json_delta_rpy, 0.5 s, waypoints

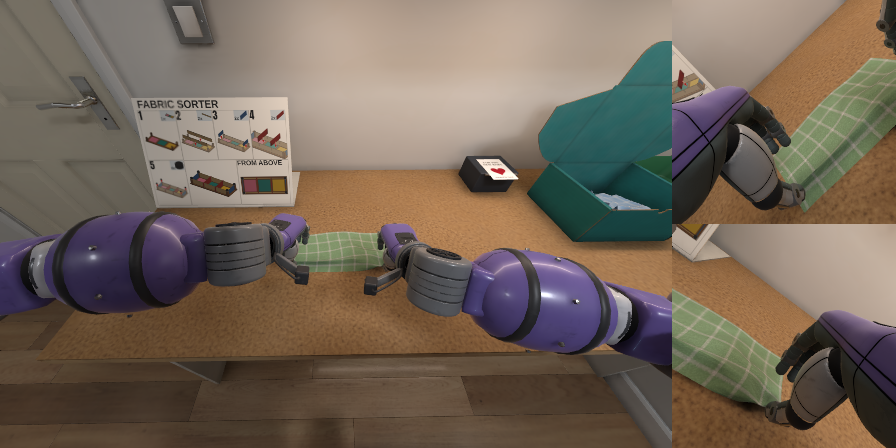R 489 -111 47, 27 1 -96, 96 3 28, 32, tips 15 24 124, 21 70 125, 4 70 125, -13 71 121. L 489 84 64, 19 -1 -98, -96 23 -18, 44, tips 14 -17 124, 21 -76 125, 4 -77 125, -13 -77 122. Base. Head 0 46. Camera 186 0 462, 70 0 -72, 0 -100 0

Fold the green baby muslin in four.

{"right": {"position": {"x": 8.9, "y": -42.3, "z": 50.6}, "rotation": {"roll": -0.6, "pitch": 12.1, "yaw": 7.6}, "thumb": {"thumb_x": 0.1, "thumb_y": -0.2, "thumb_z": 0.0}, "index": {"index_x": 0.0, "index_y": 0.1, "index_z": 0.0}, "middle": {"middle_x": 0.0, "middle_y": 0.1, "middle_z": 0.0}, "ring": {"ring_x": 0.0, "ring_y": 0.1, "ring_z": 0.0}}, "left": {"position": {"x": 34.0, "y": -49.8, "z": 25.5}, "rotation": {"roll": 0.5, "pitch": 9.3, "yaw": -31.8}, "thumb": {"thumb_x": 0.1, "thumb_y": 0.3, "thumb_z": 0.0}, "index": {"index_x": 0.0, "index_y": -0.4, "index_z": 0.0}, "middle": {"middle_x": 0.0, "middle_y": -0.1, "middle_z": 0.0}, "ring": {"ring_x": 0.0, "ring_y": -0.4, "ring_z": 0.0}}, "head": {"pan": 0.0, "tilt": 0.1}}
